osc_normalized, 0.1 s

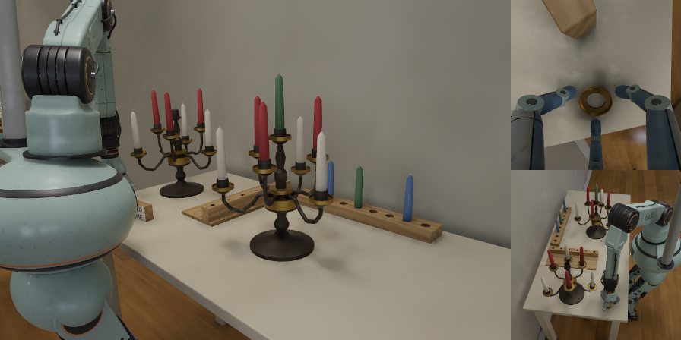R 210 359 739, 0 0 -100, -68 73 0, 67, tips 0 -41 146, 36 21 147, -36 21 146. Base. Camera -286 -898 1172, 65 71 -26, 73 -68 -3

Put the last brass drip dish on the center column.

[0.000, 0.000, -0.011, 0.000, 0.000, 0.000, 0.06, 0.000, 0.000, 0.000, 0.000, 0.000, 0.000, 0.000, 0.000, 0.000, 0.000, 0.000, 0.000]
